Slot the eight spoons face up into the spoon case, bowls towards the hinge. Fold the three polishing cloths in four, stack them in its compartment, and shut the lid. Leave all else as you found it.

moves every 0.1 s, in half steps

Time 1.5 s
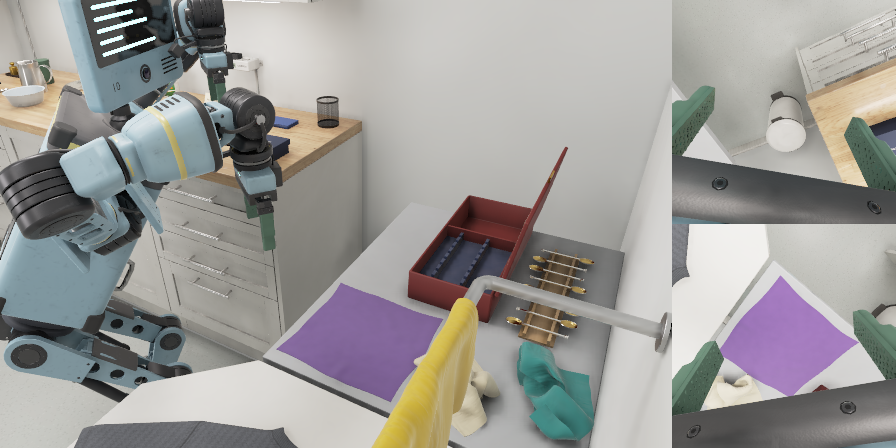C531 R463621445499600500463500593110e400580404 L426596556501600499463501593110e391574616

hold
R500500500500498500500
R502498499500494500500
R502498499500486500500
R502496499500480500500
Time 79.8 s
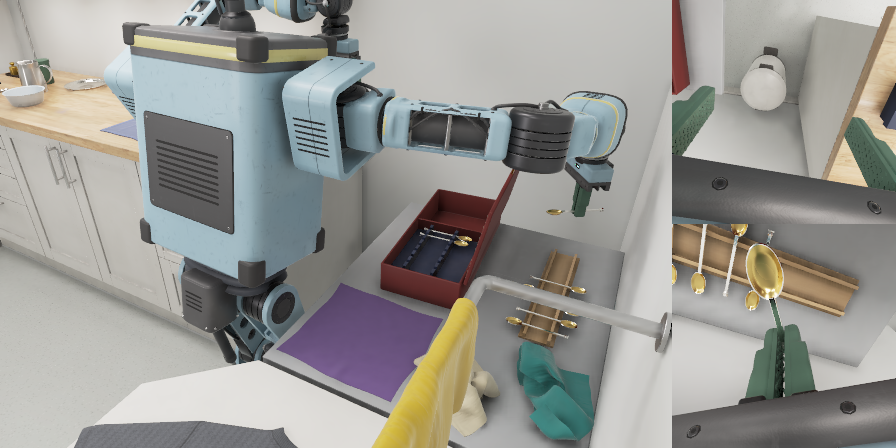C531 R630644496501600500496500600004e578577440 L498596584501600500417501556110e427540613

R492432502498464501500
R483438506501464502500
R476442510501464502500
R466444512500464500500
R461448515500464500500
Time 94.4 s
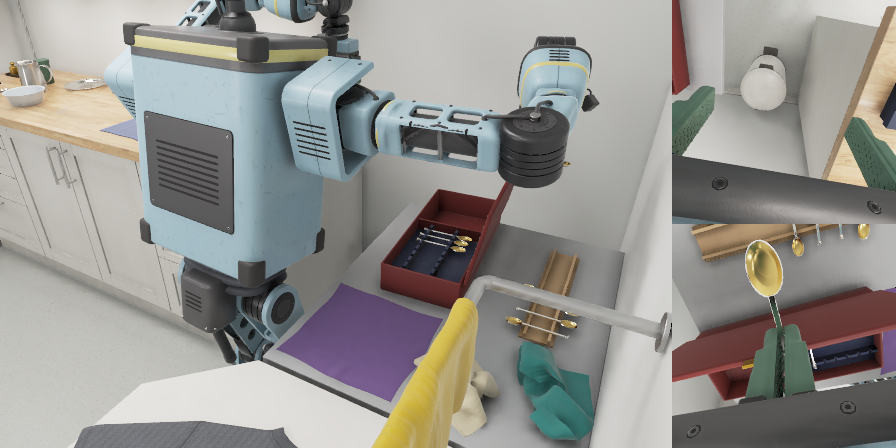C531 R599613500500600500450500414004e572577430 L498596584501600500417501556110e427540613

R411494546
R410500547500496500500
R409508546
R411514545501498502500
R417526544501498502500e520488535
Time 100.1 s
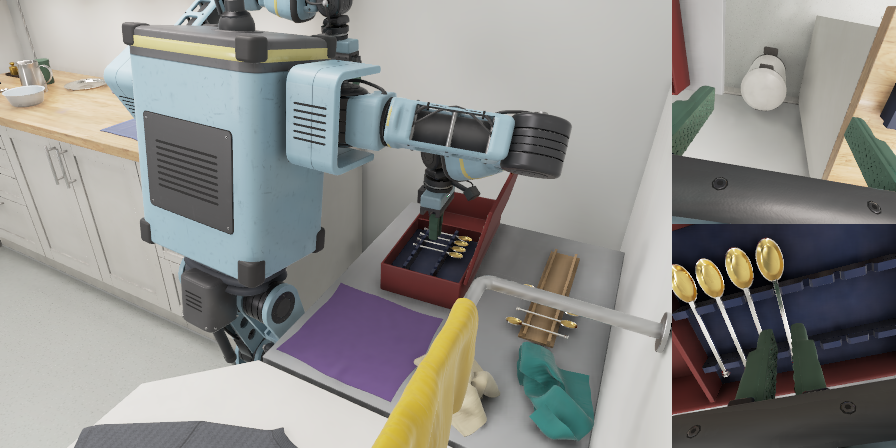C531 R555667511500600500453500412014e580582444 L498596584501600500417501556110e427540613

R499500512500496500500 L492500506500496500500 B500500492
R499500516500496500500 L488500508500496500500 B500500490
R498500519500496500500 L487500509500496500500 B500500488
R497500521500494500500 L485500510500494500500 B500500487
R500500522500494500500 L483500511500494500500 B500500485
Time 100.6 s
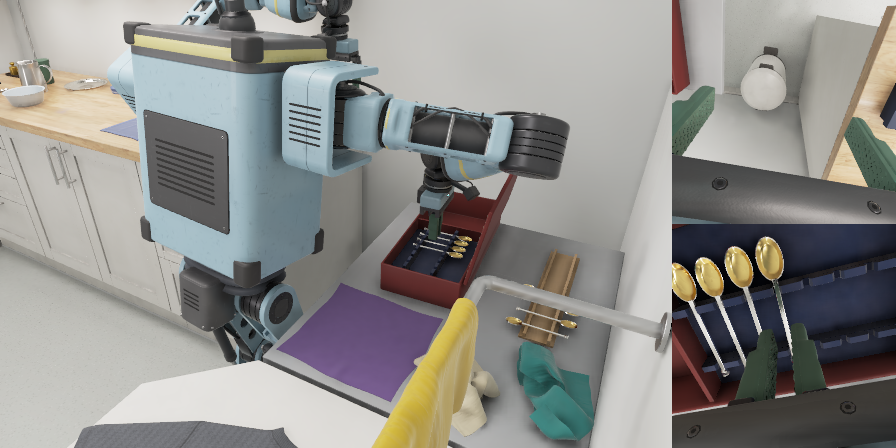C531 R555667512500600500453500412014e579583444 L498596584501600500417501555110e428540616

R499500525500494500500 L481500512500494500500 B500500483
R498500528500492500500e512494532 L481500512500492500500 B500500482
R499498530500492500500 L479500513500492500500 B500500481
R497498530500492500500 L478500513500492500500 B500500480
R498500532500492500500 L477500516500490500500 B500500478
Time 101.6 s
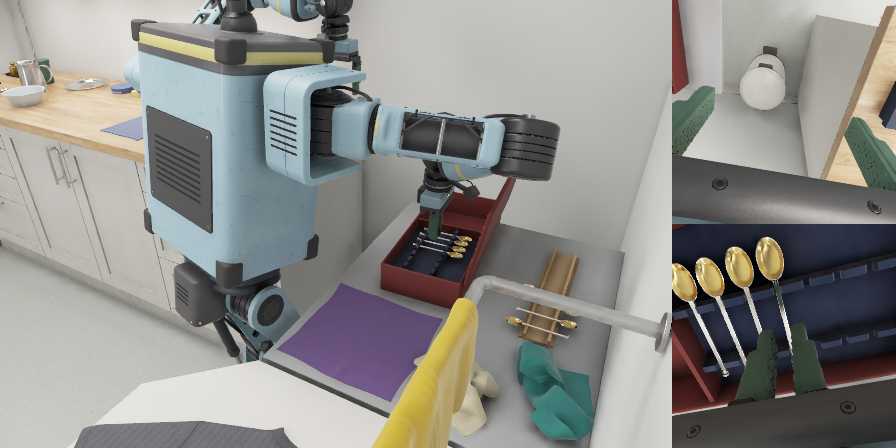C531 R555666512500600500453500412014e575583443 L498596584501600500417501555110e432540624

R497500535500490500500 L474500515500490500500 B500500476
R497500535500490500500 L475502517500492500500 B500500477
R499500534500490500500 L477500516500492500500 B500500478
R498500532500492500500 L476500514500490500500 B500500478
R498500532500492500500e508496534 L476500514500490500500 B500500479
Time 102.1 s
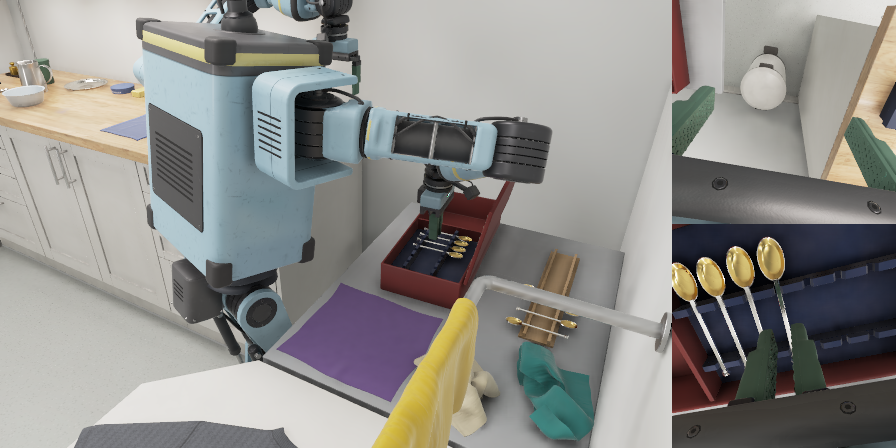C531 R555666512500600500453500412014e571584441 L498596584501600500417501555110e435540628

R497500530500492500500e508494534 L478500513500492500500 B500500480
R499500530500492500500 L480500514500494500500 B500500480
R497500526500492500500 L481500512501494502500 B500500482
R499500525500494500500 L483500511500492500500 B500500483
R500500522500494500500 L485500510500494500500 B500500485
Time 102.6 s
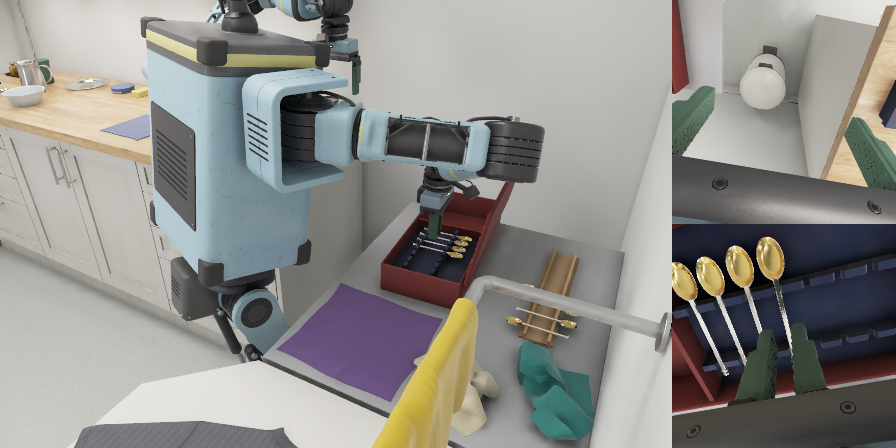C531 R555666512500600500453500412014e568583441 L498596584501600500417501555110e438541632

R498500519500494500500 L485500510500496500500 B500500486
R497500517500496500500 L487498509500496500500 B500500488
R498500514500496500500 L490500507500496500500e486496503 B500500490
R500500513 L491500504498496501500 B500500492
R500500509 L493500504 B500500494
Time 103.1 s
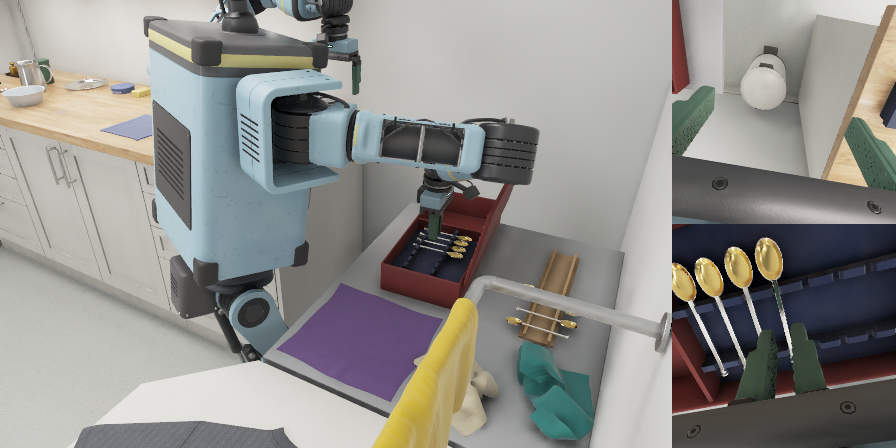C531 R555666512500600500453500412014e566584441 L498596584501600500417501556110e439541634

R500500504500498500500 L496500502500498500500 B500500496
R501500502 L498500501
R501500502
hold
hold
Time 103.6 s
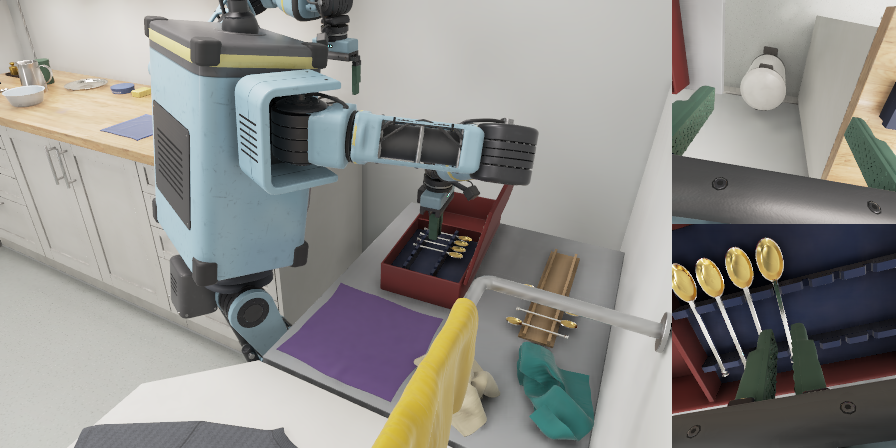C531 R555666512500600500453500412014e566584440 L498596584501600500417501555110e439541634

R500498500
R500488500
R500474500
R498454501
R498436501
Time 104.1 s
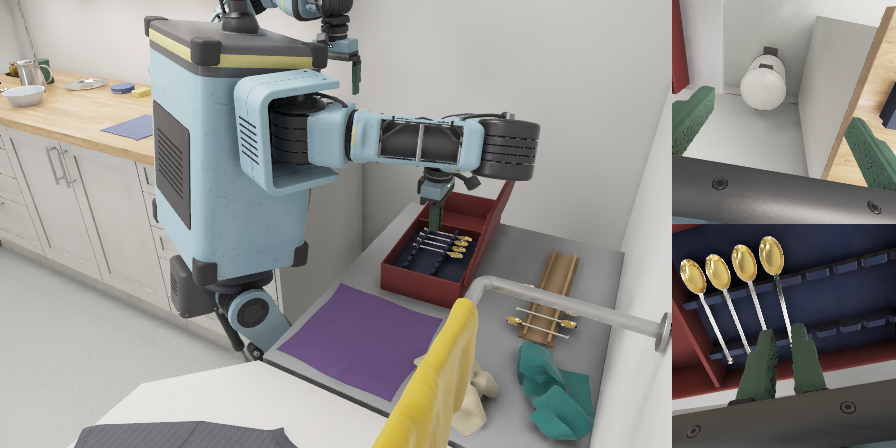C531 R555661512500600500453500412014e566581439 L498596584501600500417501555110e439541634

R498418501
R498406501
R498404501e496450491
R502404499500500500503
R513410491
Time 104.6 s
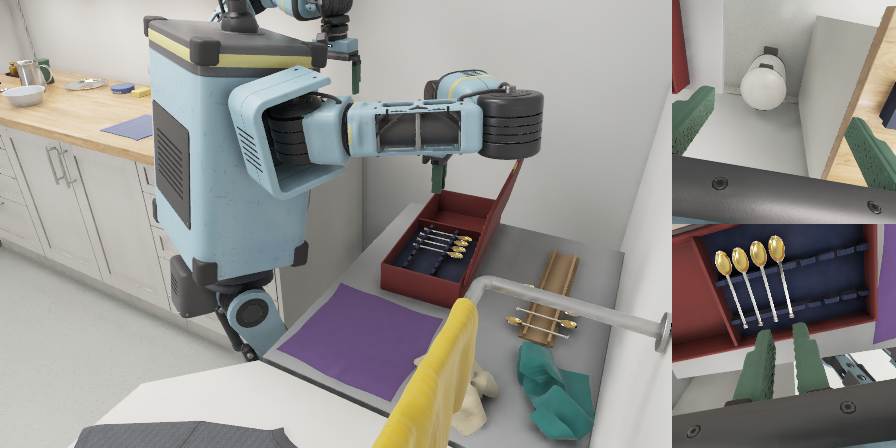C531 R555633512501600500453500412017e565569436 L498596584501600500417501555110e439541634

R524416481499500503503
R538424470
R550436462500500500500
R562452454
R568464448500502500500e483492457
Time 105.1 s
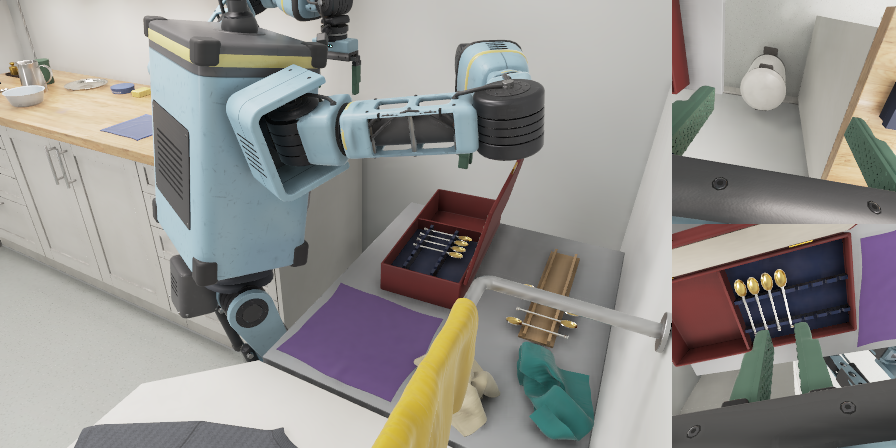C531 R568616502500600500453500412020e561564426 L498596584501600500417501555110e439541634

R574478443500504500500e483496462
R578490441500504500503
R580496440499504498500
R578502441497504499500
R575510445500504500500
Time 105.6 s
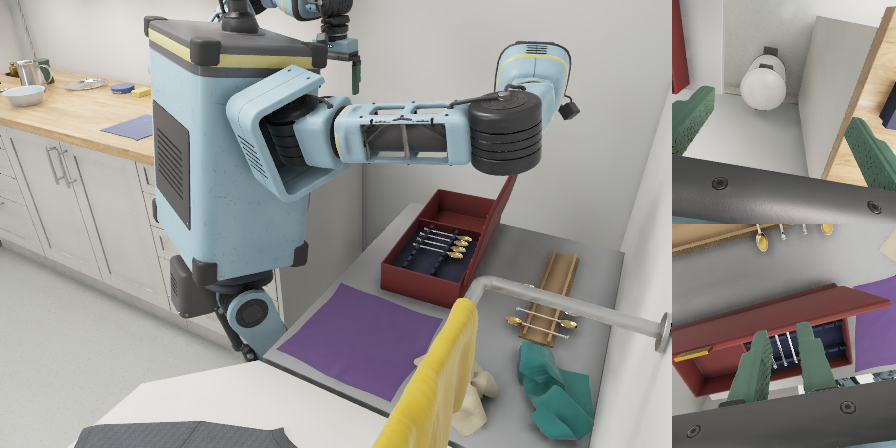C531 R590613486500600500450500413023e557566417 L498596584501600500417501555110e439541634

R572522446
R564538448499502498500
R557552454e499514494
R546568462e500514496
R537580471
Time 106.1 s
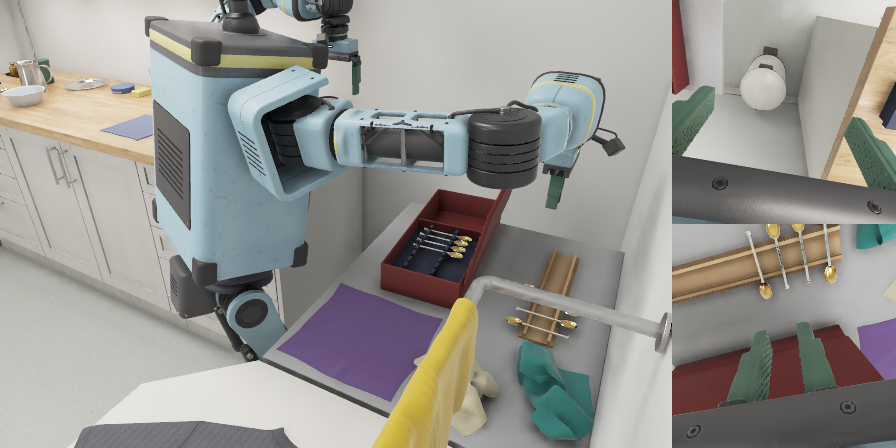C531 R606628473500600500449500414023e556570414 L498596584501600500417501555110e439541634

R528586479
R520592486
R512596492
R509598496
R507596496e509526518
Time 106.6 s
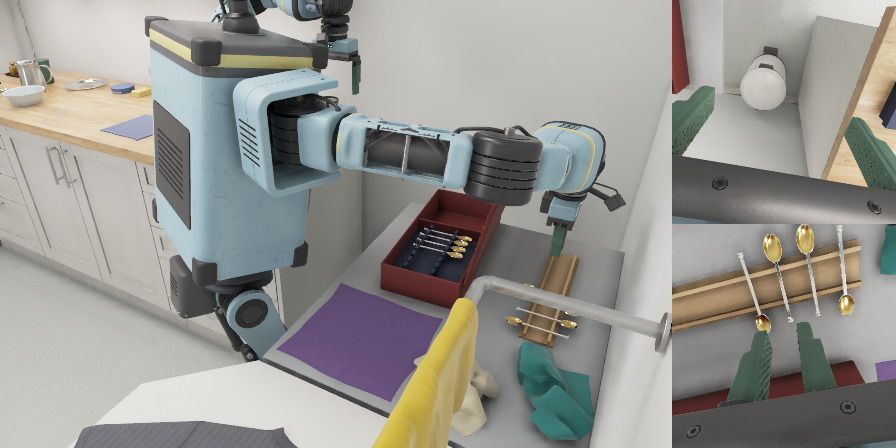C531 R610654470500600500449500414023e558579416 L498596584501600500417501555110e439541634

R504594498e512524523
R503588501
R502582499
R502570499
R500562500
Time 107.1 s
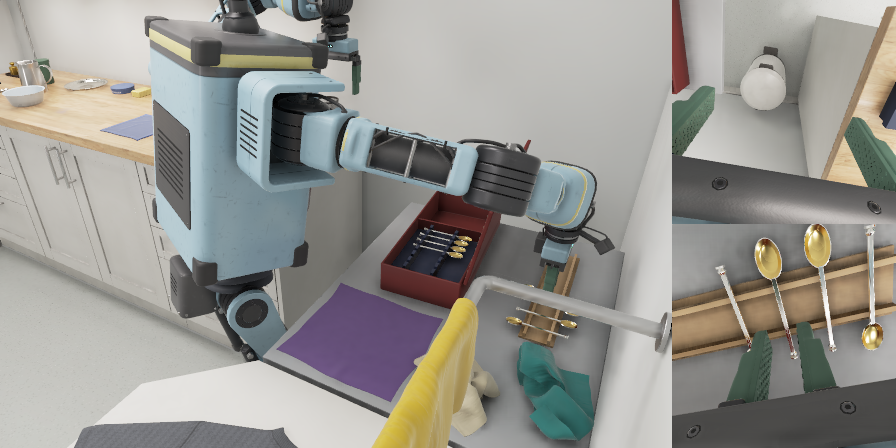C531 R611677470500600500449500414023e560587422 L498596584501600500417501555110e439541634

R500552500
R500544500
R500534500
R500528500
R500520500
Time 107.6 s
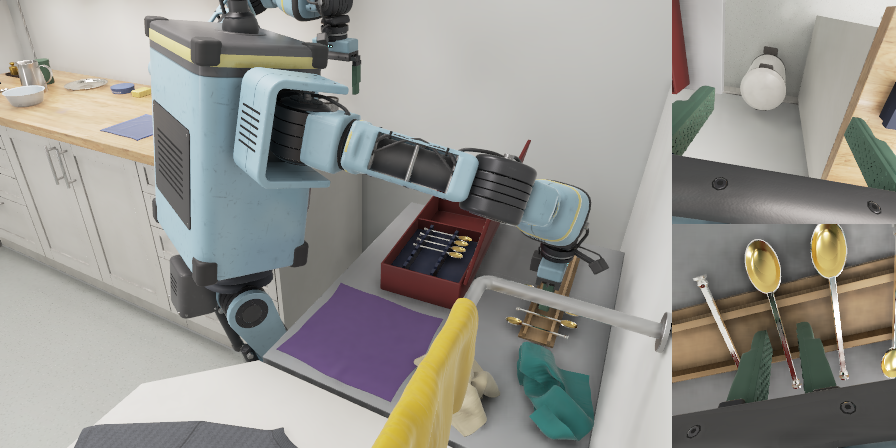C531 R611687470500600500449500414023e561592426 L498596584501600500417501555110e439541634

R500512500
hold
hold
R500500500500500500494
hold
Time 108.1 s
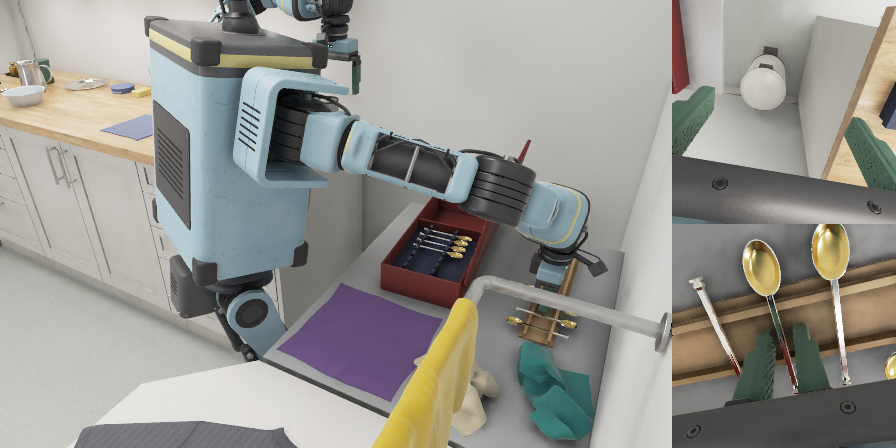C531 R611688470500600500449500414017e561593427 L498596584501600500417501555110e439541634

R500500500500500500494
hold
R500500500500500500496
hold
R500500500500500500497
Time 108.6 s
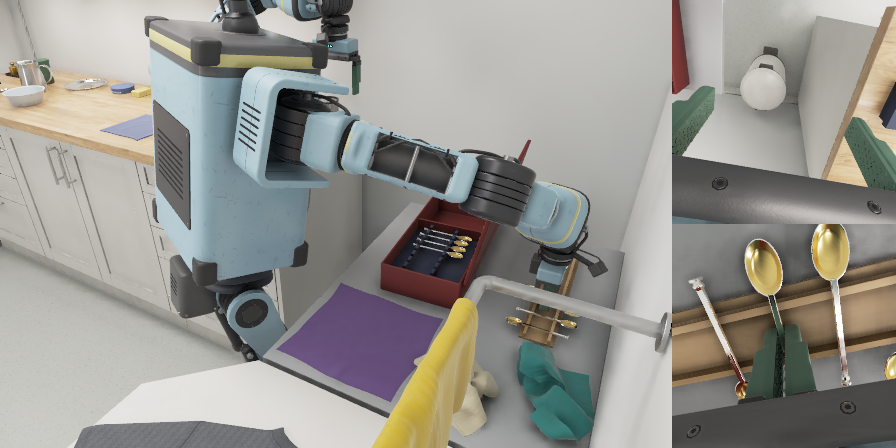C531 R611688470500600500449500414004e561593427 L498596584501600500417501555110e439541634

hold
hold
R500500500500500500504
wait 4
R500492500
R500482500
R500468500
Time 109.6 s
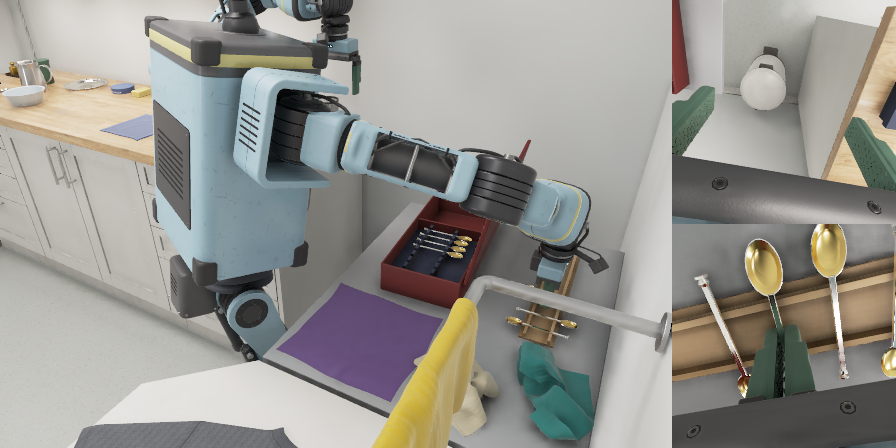C531 R611685470500600500449500414004e561592426 L498596584501600500417501555110e439541634

R499456498e498472487
R500440500
R500428500
R496422500
R496412502
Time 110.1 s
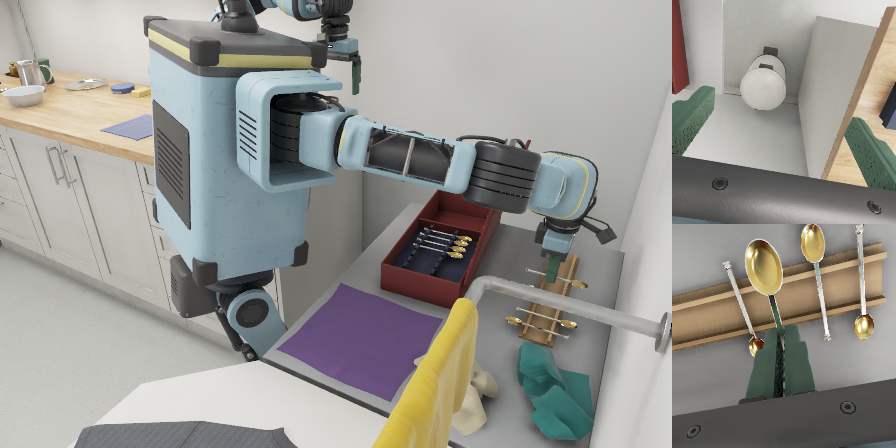C531 R610666470500600500449500414004e559584420 L498596584501600500417501555110e439541634

R496404502
R495402503
R493400504e495462485
R491400504
R486402507
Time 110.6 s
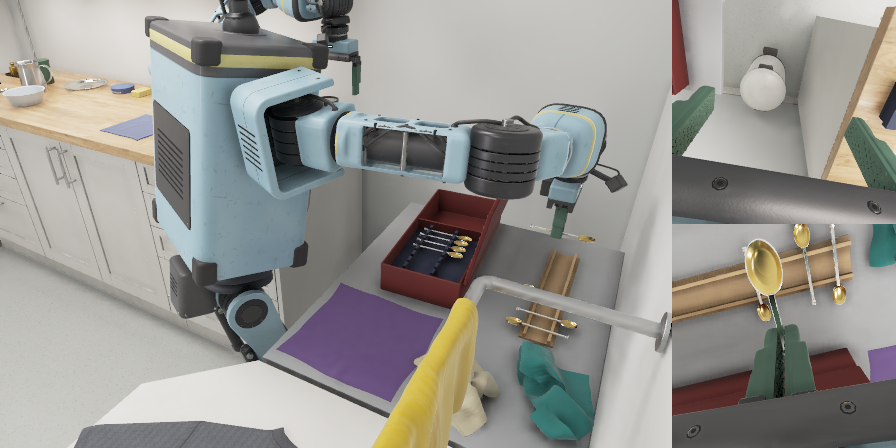C531 R608639471500600500449500414004e557575415 L498596584501600500417501555110e439542634

R481400512
R471408519
R463416525
R452432533e499476503
R441448538e500478504
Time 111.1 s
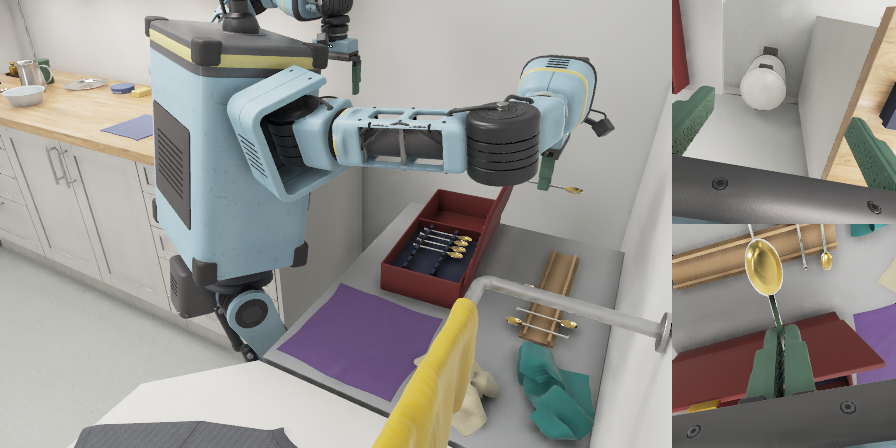C531 R598616478501600500449500414004e556568413 L498596584501600500417501555110e439541634

R428466545501498502500e500482504
R422482550501496502500
R417494553
R415500554500496500500
R415506554
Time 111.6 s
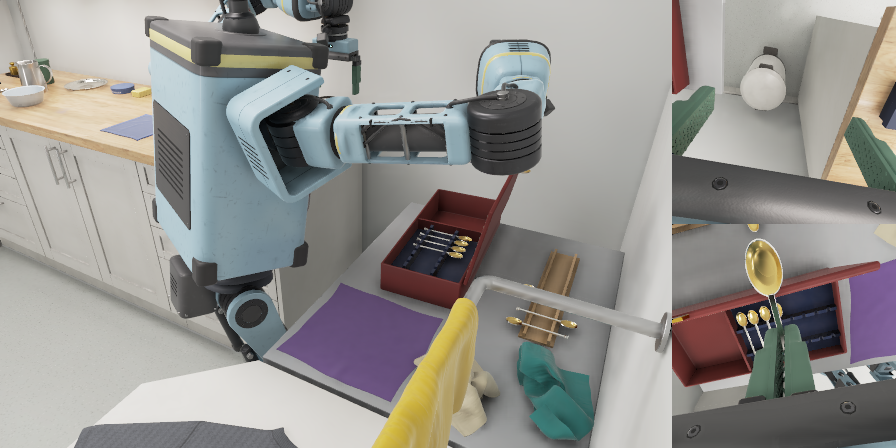C531 R575613491501600500451500413004e557565416 L498596584501600500417501555110e439541634

R417512553501496502500e512490530
R421524548e514492533
R427538546e516498537
R435558539
R449568532
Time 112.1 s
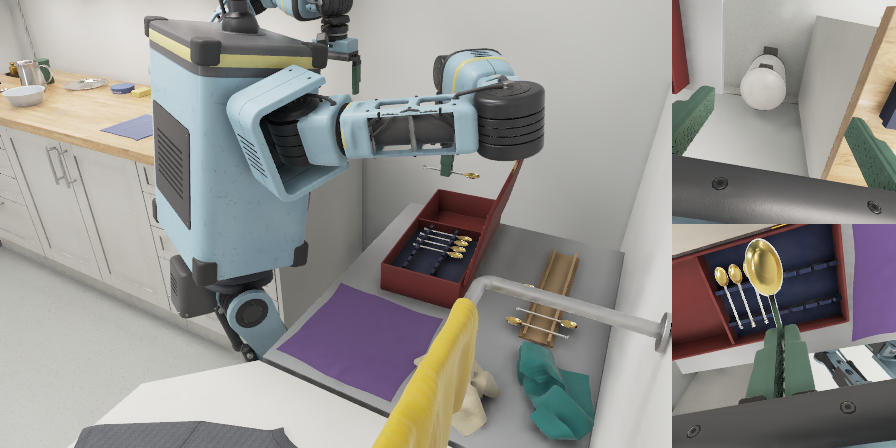C531 R555623503500600500453500412004e561564426 L498596584501600500417501555110e439541634

R464582522
R479590515
R492594506e508536516
R500598500e505538511
R503598496e504542509
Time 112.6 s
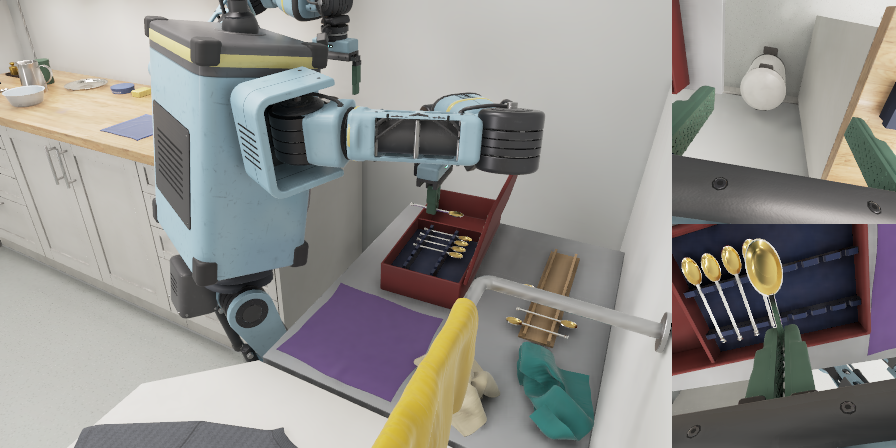C531 R551649506499600500452500412004e564574432 L498596584501600500417501555110e439541634

R503596496
R504582498
R502570499
R502554499
R502538499
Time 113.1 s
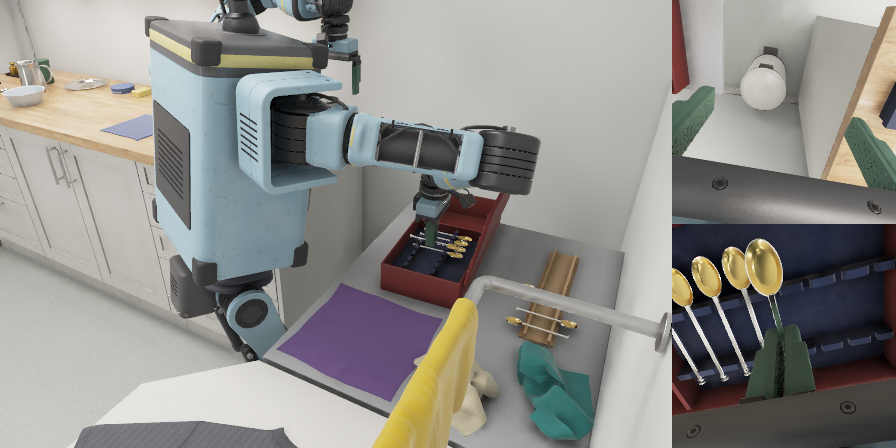C531 R552668506500600500452500412004e565585435 L498596584501600500417501555110e439541634

R500524500
R500516500
hold
R500502500
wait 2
R500502500
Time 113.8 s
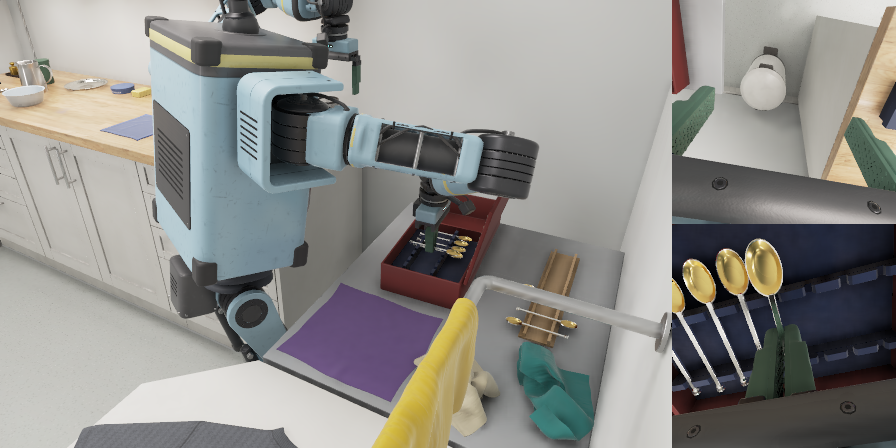C531 R552672506500600500452500412004e565587435 L498596584501600500417501555110e439541634

R500504500
R498510501
R498512501
R500514500
R501514502
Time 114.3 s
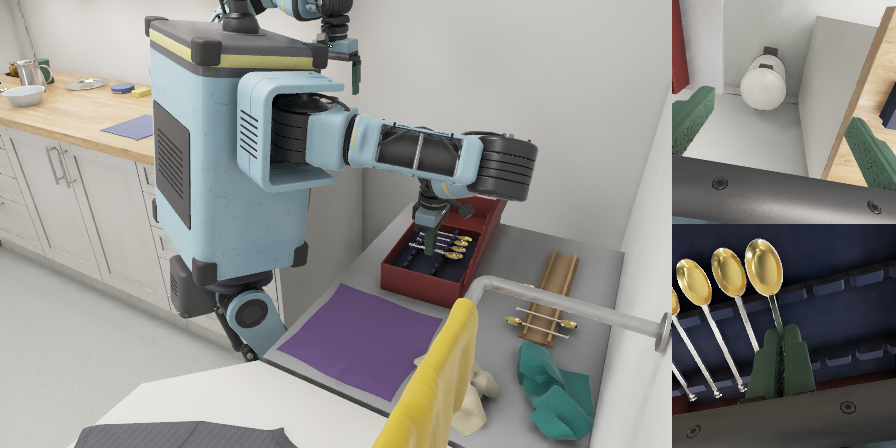C531 R552674506500600500452500412004e565588436 L498596584501600500417501555110e439541634

R500512500
R500510500
R500508500
R500506500
hold
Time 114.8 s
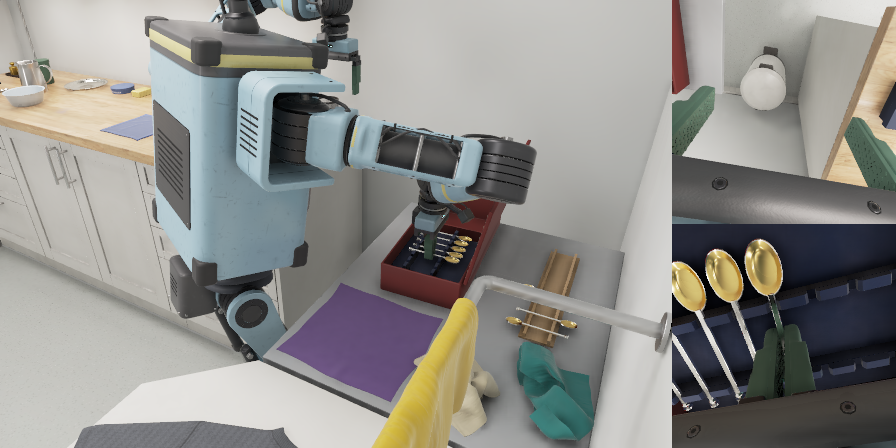C531 R552677506500600500452500412004e564590437 L498596584501600500417501555110e439541634

hold
hold
R500500500500498500510
hold
hold
hold
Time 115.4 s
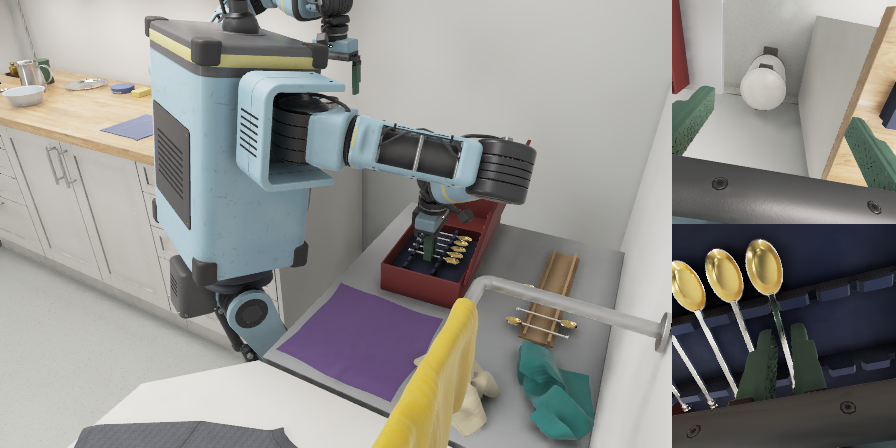C531 R552678506500600500453500412014e564590437 L498596584501600500417501555110e439541634

R500494500
R500484500e501486502
R500470500
R500458500
R500460500
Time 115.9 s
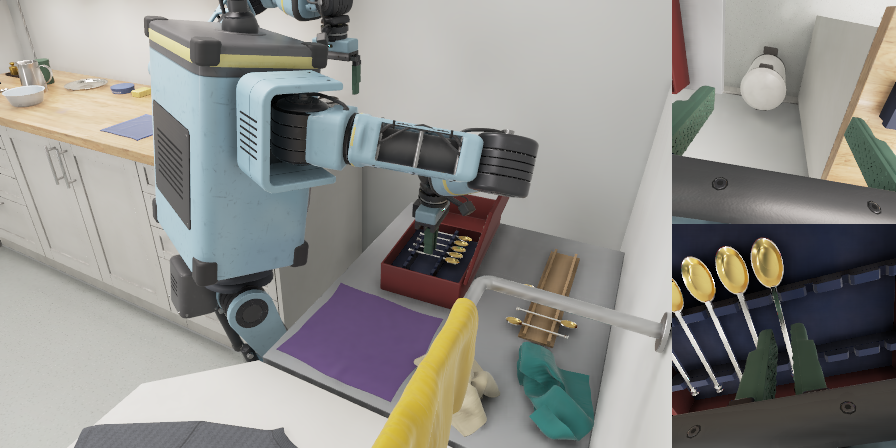C531 R552673506500600500453500412014e565586436 L498596584501600500417501555110e439541634

R501466502
R500480500
hold
R500498500
hold
hold
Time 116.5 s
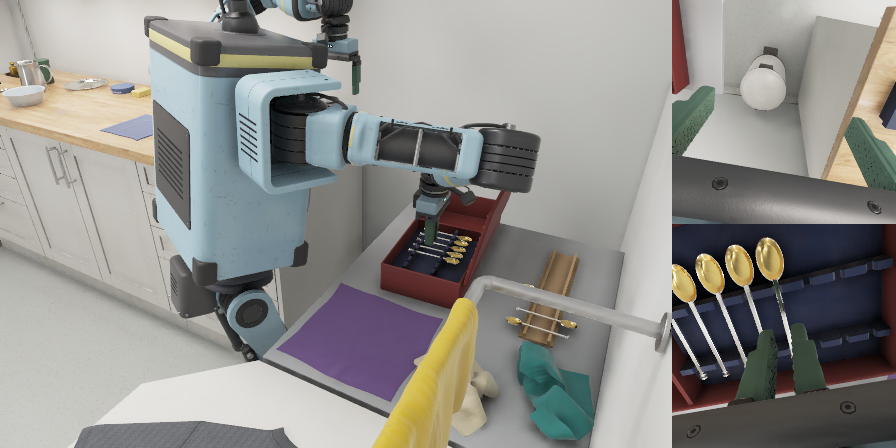C531 R552666506500600500453500412014e565584435 L498596584501600500417501555110e439541634

R498488501
R498472501
R498450501
R498432501
R496414502e498456492
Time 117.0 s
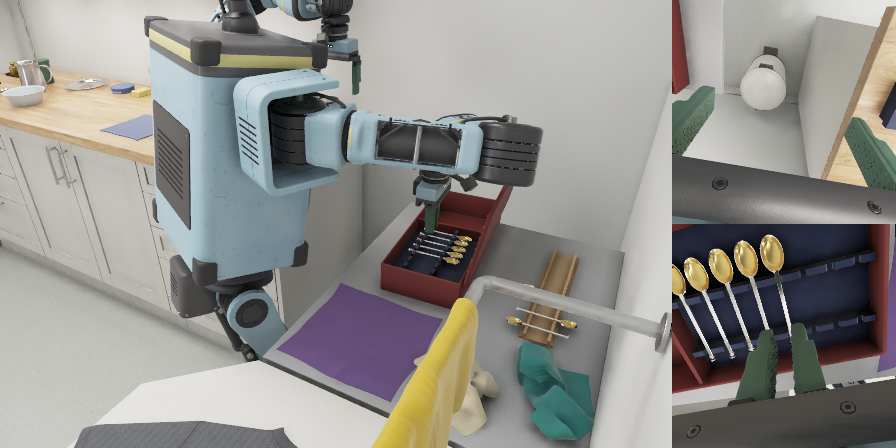C531 R551656506500600500453500412014e564580433 L498596584501600500417501555110e439541634

R496402504e498450492
R495400503500502500500e496454491
R498400501e493456490
R508406494e490460485
R519412484500500500505e488466475
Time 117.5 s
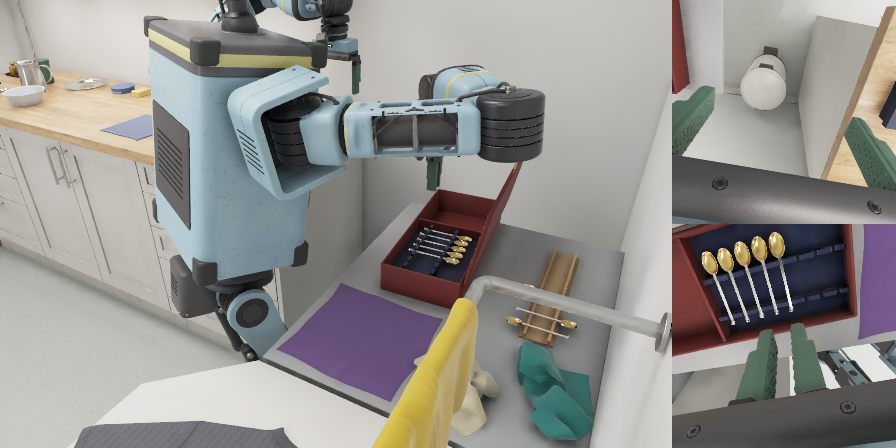C531 R551629506500600500453501412014e563567430 L498596584501600500417501555110e439541634

R534426470e484476463
R550436457498500501503
R561450447
R569464441
R576480437500502500500
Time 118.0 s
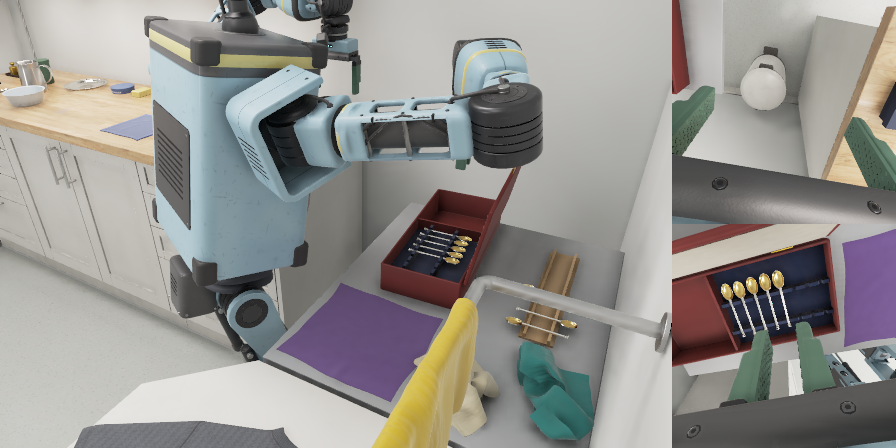C531 R565613494500600500453500412022e557564417 L498596584501600500417501555110e439541634

R578490437500504500500
R579496434499504498500
R579500434499504498500e483508470
R577508435e487506479
R574516438499502498500e489508483
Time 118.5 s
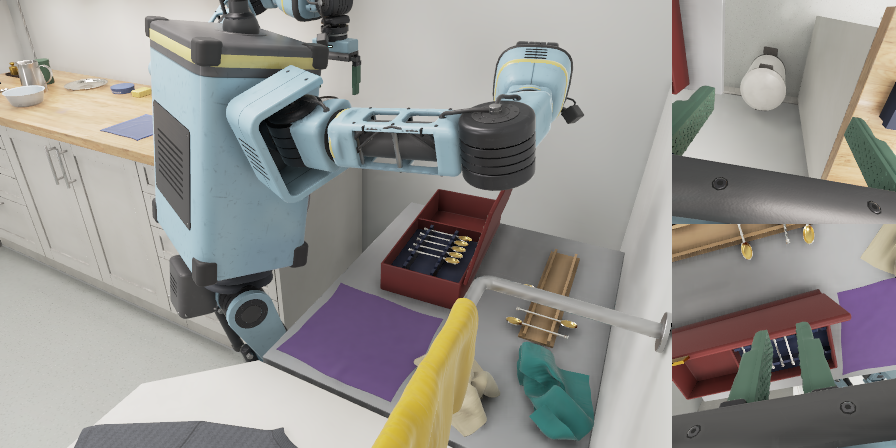C531 R587612476500600500450500413022e552567408 L498596584501600500417501555110e439542634

R565530443499502498500
R556548447
R545568455500502500500
R536582464
R526592476
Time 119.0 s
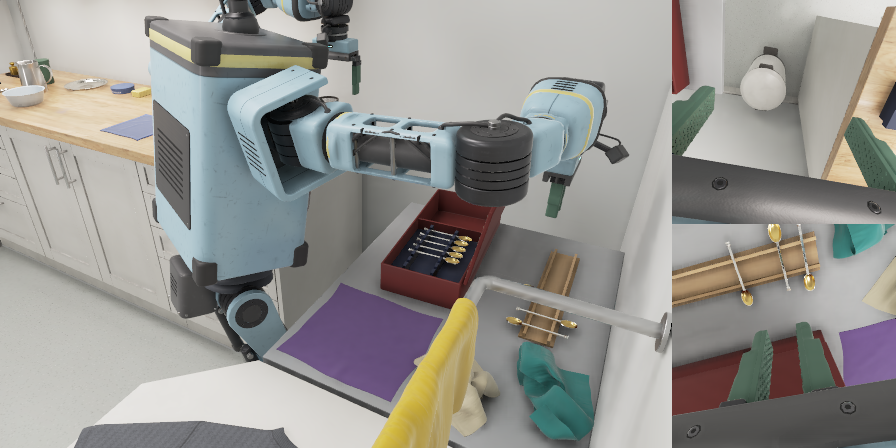C531 R602627463499600500448500414022e551572405 L498596584501600500417501555110e439541634

R517596485499500498500
R512598492e506516508
R505600497
R504600500
R502600499
